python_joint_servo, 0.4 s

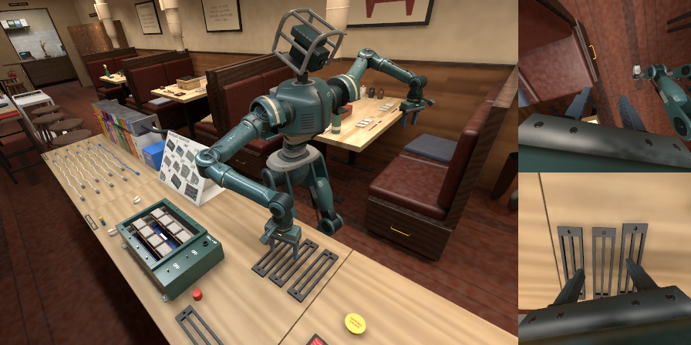R joints 57 73 -72 99 -101 79 86, 419 -410 106, 0 0 -100, -87 -50 0, 74. L joints 50 123 -65 117 104 -72 -18, 222 536 239, -1 1 -100, -26 -97 0, 52. Torso joints 436. Base. Camera 914 -737 814, -74 40 -54, 52 85 -9
right.servo_j([1.002, 1.271, -1.251, 1.727, -1.766, 1.374, 1.497])
right.gripper.move(0.074)
left.servo_j([0.872, 2.144, -1.138, 2.045, 1.812, -1.262, -0.316])
left.gripper.move(0.052)
torso.move(0.436)
base.move(0.000, 0.000, 0.000)

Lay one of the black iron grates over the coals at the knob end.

right.servo_j([1.046, 0.989, -1.238, 1.554, -1.855, 1.449, 1.830])
left.servo_j([0.873, 2.145, -1.138, 2.046, 1.813, -1.261, -0.317])
